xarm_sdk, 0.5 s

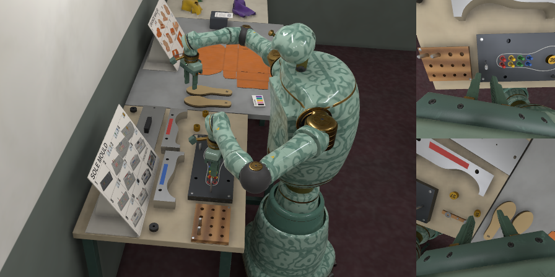R 432 -418 169, 0 0 -100, 48 -88 0, 50. L 401 143 138, 0 0 -100, -45 -89 0, 22. Base. Camera 632 1392 1262, -13 -78 -61, -99 13 4
right.set_servo_cartesian([432.5, -417.9, 169.1, -179.9, -0.2, 28.8])
right.set_gripper_position(388)
left.set_servo_cartesian([401.1, 143.3, 137.8, 179.8, -0.1, -26.7])
left.set_gripper_position(173)
base.move(0.0, 0.0, 0.0)

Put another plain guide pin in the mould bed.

right.set_servo_cartesian([432.5, -418.0, 168.9, -179.9, -0.1, 28.7])
left.set_servo_cartesian([451.8, 252.0, 111.3, 180.2, -0.2, -14.9])
base.move(0.2, -0.1, 0.0)
